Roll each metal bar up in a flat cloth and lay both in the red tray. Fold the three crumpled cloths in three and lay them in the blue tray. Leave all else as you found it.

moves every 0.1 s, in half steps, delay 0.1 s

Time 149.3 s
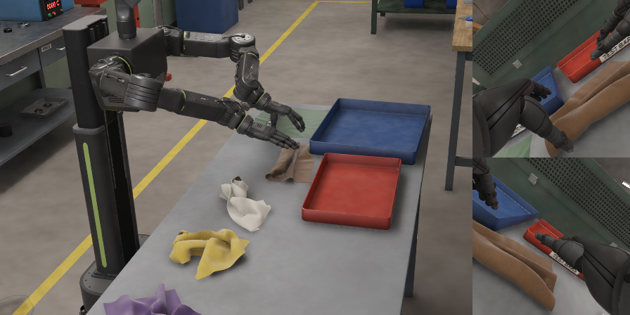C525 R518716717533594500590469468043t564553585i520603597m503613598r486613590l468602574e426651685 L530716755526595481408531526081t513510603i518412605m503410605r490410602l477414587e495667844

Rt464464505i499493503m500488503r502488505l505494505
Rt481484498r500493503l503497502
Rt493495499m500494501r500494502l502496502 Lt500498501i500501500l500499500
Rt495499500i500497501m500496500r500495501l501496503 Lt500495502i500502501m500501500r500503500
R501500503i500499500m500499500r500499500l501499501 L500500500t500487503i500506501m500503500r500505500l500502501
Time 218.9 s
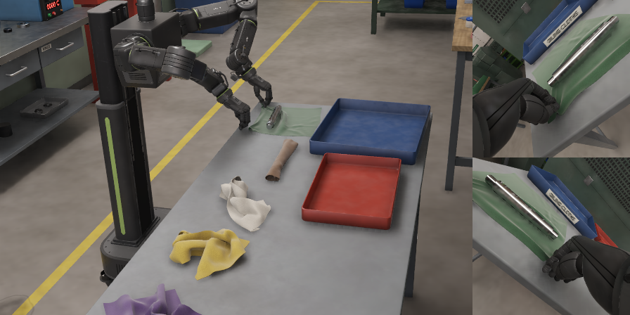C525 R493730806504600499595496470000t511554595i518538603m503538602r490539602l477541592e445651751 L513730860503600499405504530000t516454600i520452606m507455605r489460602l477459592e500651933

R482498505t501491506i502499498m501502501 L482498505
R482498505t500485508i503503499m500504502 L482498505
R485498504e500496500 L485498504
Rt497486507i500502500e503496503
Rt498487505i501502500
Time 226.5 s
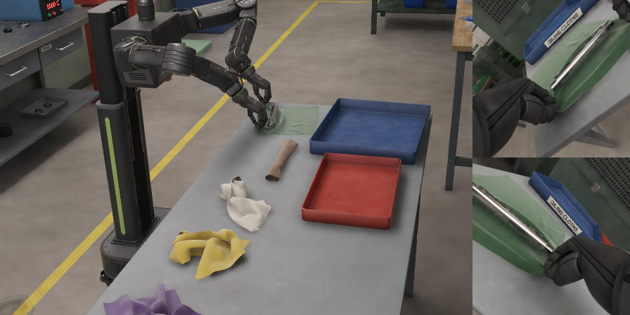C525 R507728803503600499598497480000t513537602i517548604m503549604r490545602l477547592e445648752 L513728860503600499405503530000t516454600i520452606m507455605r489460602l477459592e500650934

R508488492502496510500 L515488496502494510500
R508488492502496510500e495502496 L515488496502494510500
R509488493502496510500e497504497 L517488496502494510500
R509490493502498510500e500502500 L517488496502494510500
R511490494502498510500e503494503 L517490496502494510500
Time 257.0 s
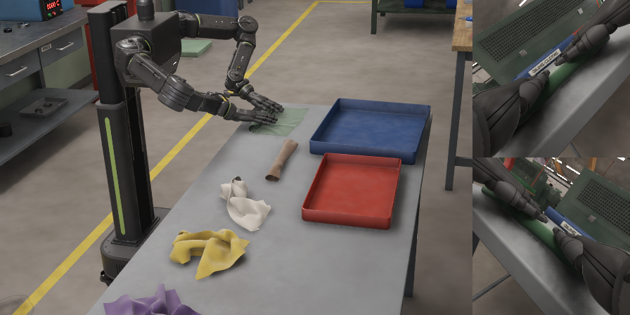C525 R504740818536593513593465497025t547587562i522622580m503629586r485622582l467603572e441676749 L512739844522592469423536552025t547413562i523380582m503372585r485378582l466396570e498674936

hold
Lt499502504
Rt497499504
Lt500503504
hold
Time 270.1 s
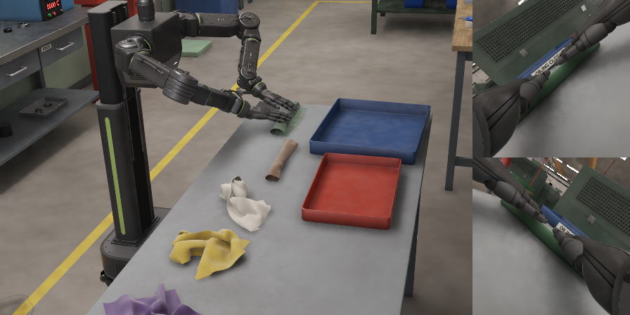C525 R517737814535593512594465498025t546587563i522621581m503629586r485622582l466603572e445670751 L525737840522593470422535552025t547413563i522379582m503372585r485378581l466397572e500670933

R503510499 L503510499
R508508497 L508508497
R515508496 L516508494i501501501
R523508492i500498501l500499500 L523508492l501501501e505498485
R528508490i500498502 L528506490i501502502r501501501e505496483
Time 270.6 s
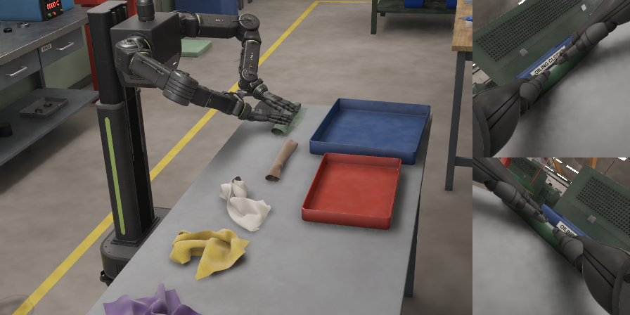C525 R518739814536593512593464498026t546587563i523622579m503629586r485622582l466604571e445672752 L527739840522593469423536552025t547413563i522378580m503372585r485378581l466396571e500671932

R531508489i500497502l500499500 L531506489e506494481
R533508488i500497501l500499500 L533506488i500502502
R536508487l500499499 L536504487l500501501
R539506486l499499499 L539504486
R540504487i500501500l499499499 L539502486
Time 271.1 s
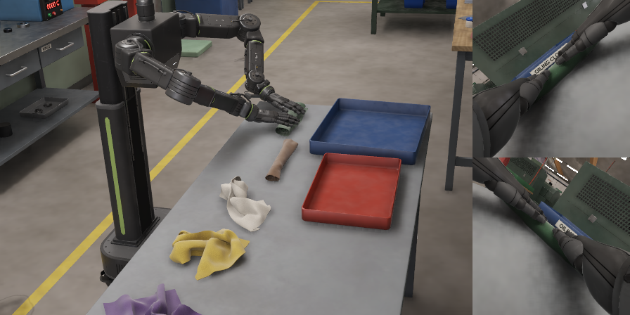C525 R525739812535593512593465498024t546587562i522619582m503629586r485622582l467602573e447672753 L533740837522593469423535552024t547413562i523380582m503372585r486378582l467397572e501671929

R539502486i500502500l499502495e519496517 L538502488t499500501
R536504487l499503495 L538502488i500499499l500499500
R535504489l500502497 L535504489
R533504488t499499503 L533504488t499501503
R531504489l501499502 L531504489l500500499
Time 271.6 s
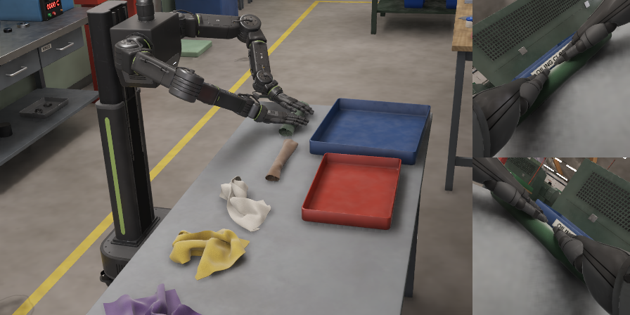C525 R533739809536593513593464498024t547588560i523621581m503629586r485622582l466604570e450671756 L541739835522592469423536552024t548412560i523380581m503372585r486379582l467396572e502671926

R528504490t498499504l500499501 L530504491t497501503
R527504492 L528504490l500500499e505496474
R528504490 L527504492t497501504
R526506491t499498503 L525504493l500501501
R524506491t498499503 L523506492t497502504
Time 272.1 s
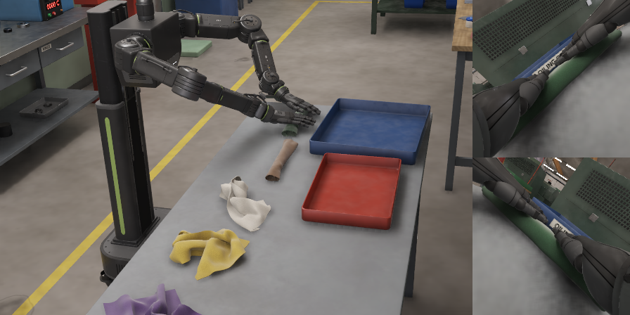C525 R539739807535593513593464498025t547588562i522621581m503629586r485622582l466603571e452671758 L547739833522592469423536552024t547412561i523379581m503372585r486379582l467398574e503670922

R520506494 L522506494t497502504l499498497
R520506494 L520506494l499497496
R518506495t499499502 L519508495
R518506495t500499502 L518508495
R515506496t500499501 L515508496t499500502
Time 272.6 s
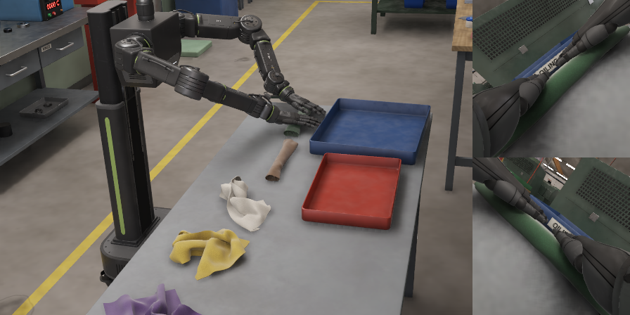C525 R543739806535593513594465498025t546587564i522621581m503629586r485622582l466603571e454671760 L551739831522593469422535552025t545413564i523379581m503372585r486379582l467399574e503670919

hold
Lt500500501
Rt501500500
Lt500501501
Rt501500499 Lt498500501
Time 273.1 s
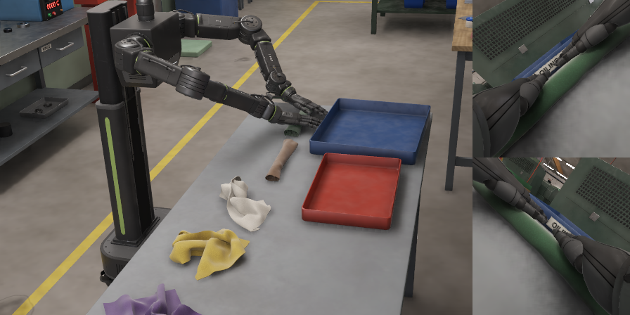C525 R545740805535593513594465498025t546587564i522621581m503629586r485622582l466603571e454671761 L553739831522593469422535552025t547413563i523379581m503372585r486379582l467398574e503670918

Lt500501501l500501501
Lt500500501l500498498
Rt501500500
hold
Lt500501501l500500499
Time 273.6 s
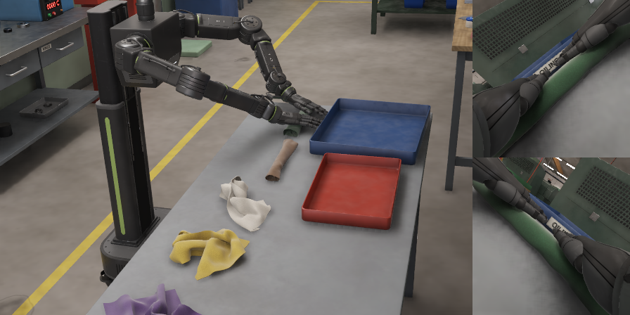C525 R545740805535593513594465498025t547587563i522621581m503629586r485622582l466603571e454671761 L553739831522593469422535552025t547413563i523379581m503372585r486379582l467397572e503670918

Lt499500501l500500499
hold
Ll500499499
hold
Lt500501501
R498500499 L499502502
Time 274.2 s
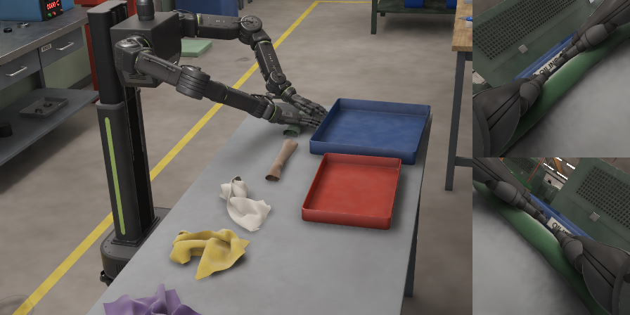C525 R545740805535593512594465498025t548587563i522621581m503629586r485622582l466603571e454671761 L553740831522593469422535552025t547413562i523379581m503372585r486379582l467397571e503670918

R496490500e501486498 L495490502t500501501
R491478500t499500500 L490478502
R488466502 L488466503
R486460503499502502500 L487460505502498501500t500499500e503460503
R486456503501506507500 L489458506504494506500t500499499
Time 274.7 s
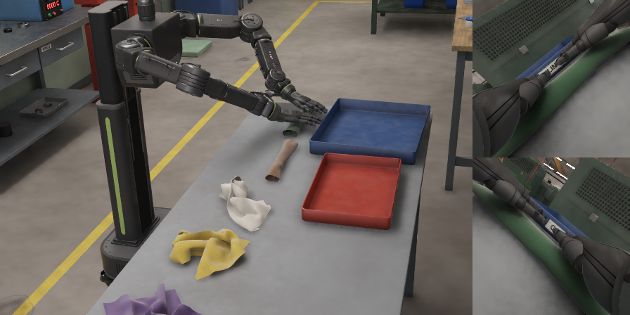C525 R544736805535593512594465498025t546587563i522621581m503629586r485622582l466603571e454668760 L552736831522593470422535552026t547414563i523379581m503372585r486379582l467397571e503668919

R488458502502510512500 L491460507506488511500
R489460500503514514500 L492460508507486514500t501500499
R489460500502516516500 L492458508507484514500
R490458498502518516500e511442516 L492458509509484515500t499500500
R488458497501518518500 L492458509509482515500t499500500e497452486
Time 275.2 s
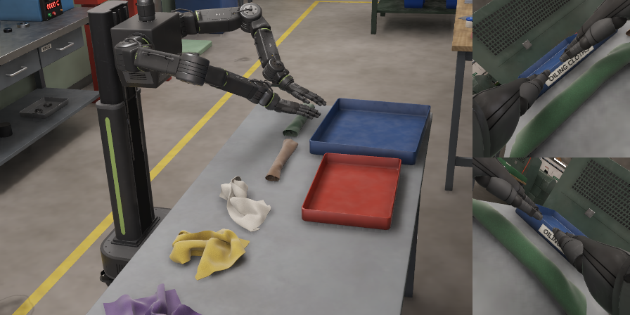C525 R542728805528595511596473489025t547587563i522621581m503629586r485622582l466603571e455659760 L550728833517595475416527546025t548413562i523379581m503372585r486379582l467397571e504657919

R489458495501518518500 L493458510509482515500e497462492
R490460493501516518500 L495458511509484515500
R490460493504516517500 L497460512509484515500
R491460492504516517500 L497460512509484515500
R490460489502518516500 L497460512509484515500
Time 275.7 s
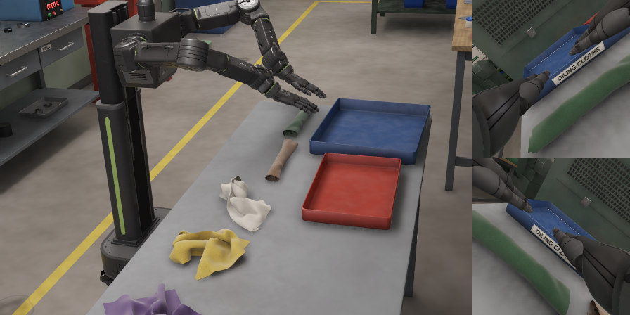C525 R540720804518598510596485477025t547587563i522621581m503629586r485622582l466603571e456648762 L549720835509598482408515537025t546413562i523379581m503372585r486379582l467397571e503648917

R491462490502516516500 L497462512507484514500
R493474495 L498474510
hold
hold
hold
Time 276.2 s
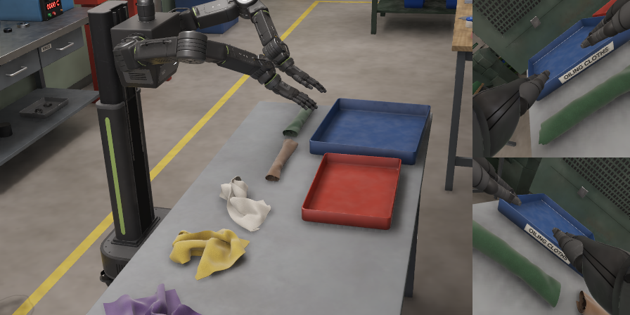C525 R538715803511599510595493469025t547587563i522621581m503629586r485622582l466603571e455642764 L549715837503599486405507530025t547413562i523379581m503372585r486379582l467397571e502643916

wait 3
Lt505503502i499502503m500500501
Lt517519512i498508509m500507507r500502503
Lt517544528i496521518m500519515r501511510l502503504
Lt495567538i496528520m500528517r503519515l505507508
Lt458579532i497522514m500525512r503526516l508513512
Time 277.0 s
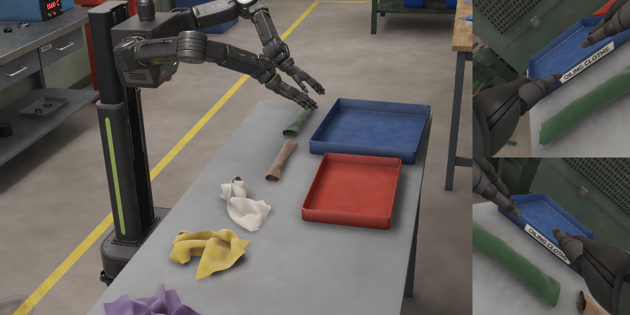C525 R538715803511599510595493469025t547587563i522621581m503629586r485622582l466603571e455642764 L549715837503599486405507530038t564438579i520392594m503383596r486385588l468398573e502642916

Lt453559517m500518506r502516509l508512511
Lt463535503i499506503m500511503r501512505
Lt486515497m500508501r501507502l502504503
Lt495507498
Rt505497502i500498503m500499501 Lt496503499
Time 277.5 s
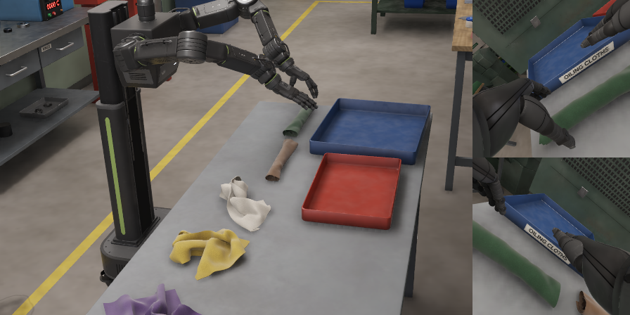C525 R538715803511599510595493469025t547587563i522621581m503629586r485622582l466603571e455642764 L549715837503599486405507530081t517509604i518411604m503409605r489409602l476413586e502642916

Rt517481512i498491509m500493507r501497503l500500501
Rt516456528i496479518m500482514r502489510l502499503
Rt495433538i496473519m500473515r503480515l505494508
Rt458422532m500470512r504475516l508488512
Rt454441517i499488506m500479506r503483510l508487511
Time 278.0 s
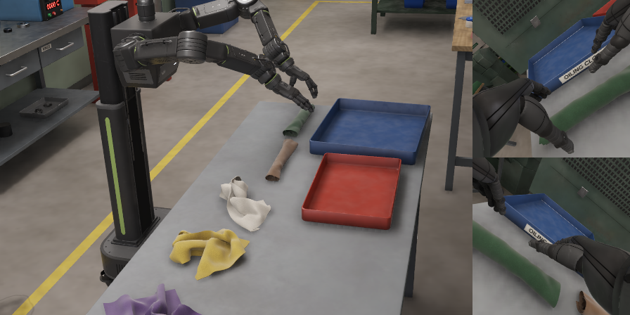C525 R538715803511599510595493469051t559538595i519598600m504607601r487608594l470599576e455642764 L549715837503599486405507530081t513511603i517411604m503410605r490410602l476412586e502642916

Rt463466503i499494502m500488503r501489505
Rt484485497r500493502
Rt492495499i500497501m500495501r500493502l501497502 Lt500499500i500502500m500501500r500502500l500501501
R498500499 L500500500502500501500t500496501i500504501l500502501
R503504499501500503500t498503501i500497501m500499500l501499501 L503504499501500503500t500499500l500501501
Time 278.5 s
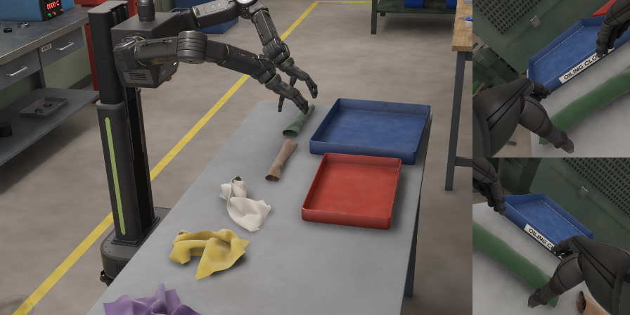C525 R538715803511599510595493469081t514491604i518588604m504589605r489590602l476588586e455642764 L549715837503599486405507530081t513510603i517413604m503411605r490411602l476412586e502642916

R504508500t499503501r500496500l501497502 L505508498t500497501m500504500r500503500l500502501
R506510501500500504500t500511502i500493501m500498500r500494500l500496502 L505510498500502504500t500496501i500502500m500501500r500502500l500499500
R504512502500502504500t500504500i500496500m500496500r500498500l500499501 L507512499t500495501i500503500m500505500r500505500l501503502
R504512500t500503500i500497500m500495500r500497500l500497501 L506512501503502503500t500494501m500501500r500506500l500504502
R502514501501502503500t499500499i500498500m500495500r500496500l500499501e510508511 L504514500503502503500t499500500i500501500r500502500l500503501
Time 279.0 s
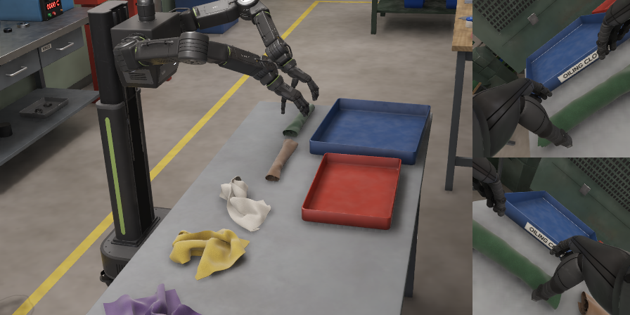C525 R539717802508599510595496469072t513499605i518581606m504586605r489584602l476584588e456643765 L551717837501599487405505530076t513504605i517417605m503414605r490416602l477415587e502644915

R502514501501500503500t499502499i500497500m500495500e510508511 L504514500t499496500i500504500m500505500r500504500l500502501
R502514501501500503500t500503500i500496500m500495500r500496500l500496502e510508511 L503516499500502504500i500505500r500504500l500501501
R502514501500500504500i500499500m500499500r500495500l500498501 L503516499i500505500m500505500r500505500l500504502
R502516501502500505500t501512500i500494500m500496500r500495500l500495502 L502516501500502504500t500497499i500504500m500505500r500505500l500503502
R502516501t500503500i500497500r500498500l500499500 L500516500t500497500i500503500m500505500l500505502
